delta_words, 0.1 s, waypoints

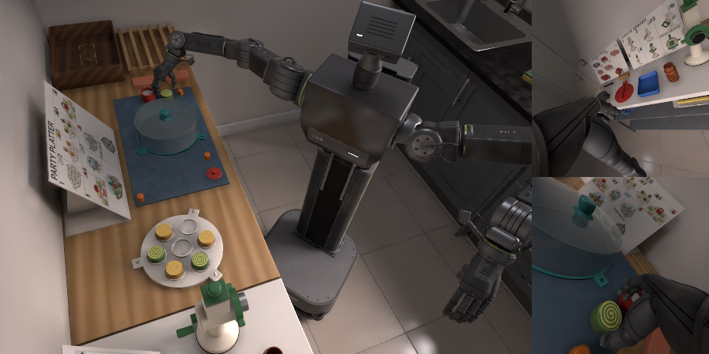R -326 1007 1235, 0 100 0, -76 0 -65, 60, tips 12 3 105, 20 76 105, 6 76 106, -8 34 55, -18 33 50. L 459 750 308, 0 100 0, 52 0 85, 81, tips 13 10 103, 18 -89 104, 3 -90 105, -11 -90 102, -24 -88 86. Base. Camera 1062, 6 78 62, 100 -8 0

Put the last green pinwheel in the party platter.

R down 26 tipaway 0 close 22t500513500i500487500m500487500r500500499l500500499 L right 0 B500501500
